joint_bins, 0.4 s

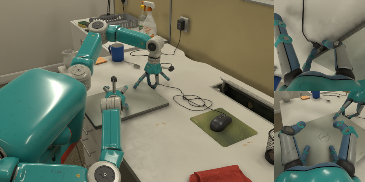R joints 91 -3 -62 95 68 -37 141, 236 316 64, -26 90 -35, 75 -4 -66, 93, tips 0 -53 123, 53 0 123, 0 53 123, -53 0 123. L joints 90 122 -81 113 -71 87 -34, 335 542 16, -7 0 -100, 71 -70 -5, 23, tips 0 18 123, 96 0 108, 0 -18 123, -96 0 109. Torso joints 174. Camera 630 -652 674, -26 83 -49, 96 29 -2

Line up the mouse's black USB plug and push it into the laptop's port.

128 128 128 128 128 128 128 241 128 128 128 128 128 128 128 128 128 128 128 128 129 133 125 132 127 119 127 47 128 128 128 128 128 128 128 128 128 128 128 128 128
